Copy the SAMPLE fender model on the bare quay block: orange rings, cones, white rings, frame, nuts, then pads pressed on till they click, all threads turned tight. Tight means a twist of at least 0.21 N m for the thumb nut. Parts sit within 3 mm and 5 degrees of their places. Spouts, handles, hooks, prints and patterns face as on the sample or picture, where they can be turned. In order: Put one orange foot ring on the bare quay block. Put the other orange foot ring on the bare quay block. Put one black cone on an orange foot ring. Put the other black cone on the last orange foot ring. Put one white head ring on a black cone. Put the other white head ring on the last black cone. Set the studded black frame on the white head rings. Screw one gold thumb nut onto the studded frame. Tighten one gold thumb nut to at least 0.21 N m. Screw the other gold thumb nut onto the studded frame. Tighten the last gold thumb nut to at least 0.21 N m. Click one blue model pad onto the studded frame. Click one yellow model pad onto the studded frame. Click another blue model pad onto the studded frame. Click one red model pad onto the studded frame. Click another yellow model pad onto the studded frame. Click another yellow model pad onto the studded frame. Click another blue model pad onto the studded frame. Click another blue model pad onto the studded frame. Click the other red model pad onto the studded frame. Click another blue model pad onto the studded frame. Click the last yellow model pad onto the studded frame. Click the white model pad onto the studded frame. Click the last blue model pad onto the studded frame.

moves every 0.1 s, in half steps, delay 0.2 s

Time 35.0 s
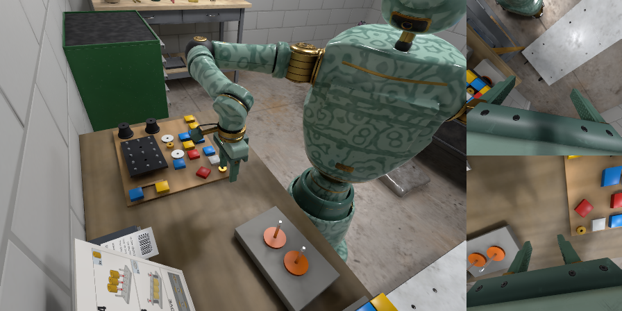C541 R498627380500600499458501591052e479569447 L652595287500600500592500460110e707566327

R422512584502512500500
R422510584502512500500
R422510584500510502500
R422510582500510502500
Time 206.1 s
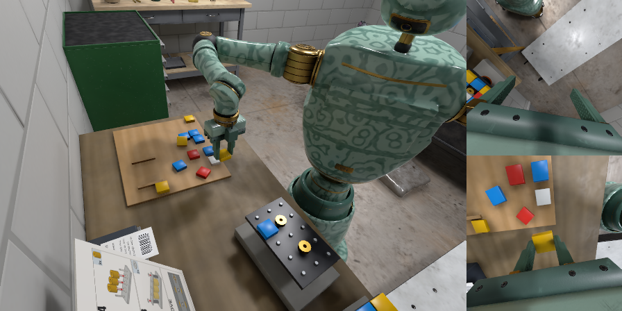C541 R503628389500600501585500553037e480570456 L652595287500600499592500460110e707566327

R543482404498498500500
R543482402
R545482402498498500500
R543482402498498500500
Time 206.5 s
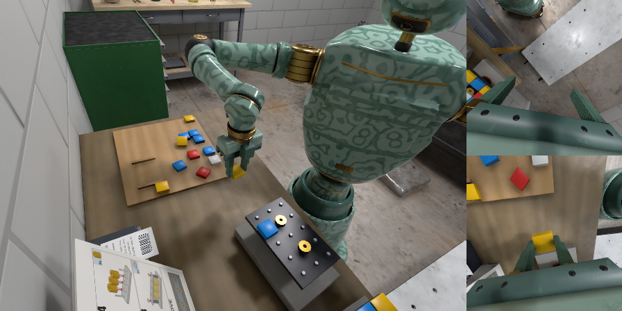C541 R514624365500600501584500554037e480565431 L652595287500600499592500460110e707566327

R543482402498498500500
R541484404498498500500
R538492416
R532502429
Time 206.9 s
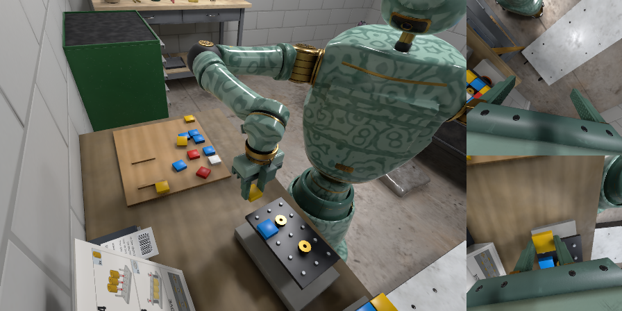C541 R523621344500600501584500555037e487562409 L652595287500600499592500460110e707566327

R520510452
R507516473
R499512490
R498504498
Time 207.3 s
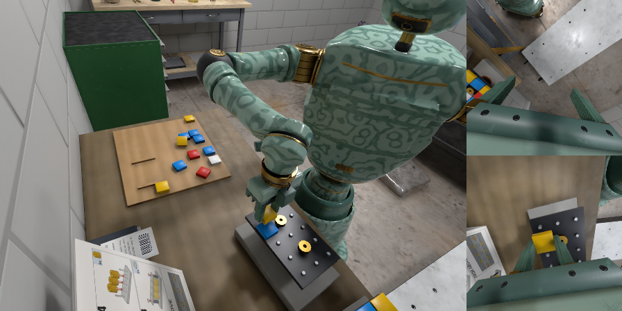C541 R527624335500600500584500555037e493564398 L652595287500600499592500460110e707566327

hold
hold
hold
R490500513
R481504524
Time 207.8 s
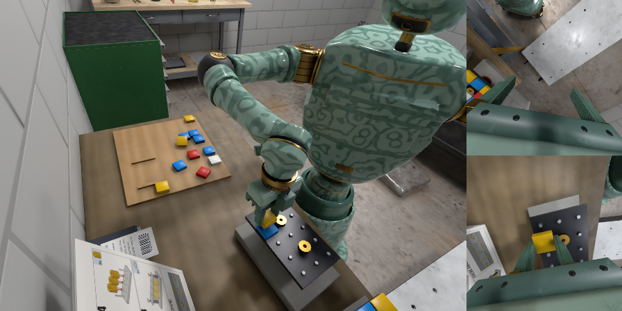C541 R527624335500600500584500555037e493564398 L652595287500600500592500460110e707566327

R481512526
R486518521
R491518511
R497518506
